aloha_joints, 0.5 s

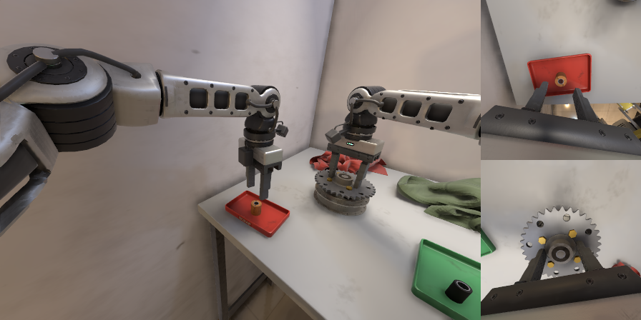R joints 112 30 -114 55 -67 91 -108, 575 -267 80, 0 0 -100, 78 63 0, 59. L joints 118 -1 -117 60 -52 83 -7, 508 -19 83, 0 0 -100, -85 -52 0, 49. Torso joints 230. Base. Camera 132 4 336, 91 4 -42, 5 -100 0
[2.056, -0.023, -2.040, 1.041, -0.913, 1.449, -0.116, 0.45, 1.956, 0.520, -1.993, 0.958, -1.172, 1.589, -1.884, 0.54, 0.230, 0.000, 0.000, 0.000]

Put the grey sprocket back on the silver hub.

[2.056, -0.023, -2.039, 1.041, -0.913, 1.449, -0.116, 0.45, 2.046, 0.478, -1.956, 0.861, -1.155, 1.734, -1.919, 0.54, 0.230, 0.000, 0.000, 0.000]
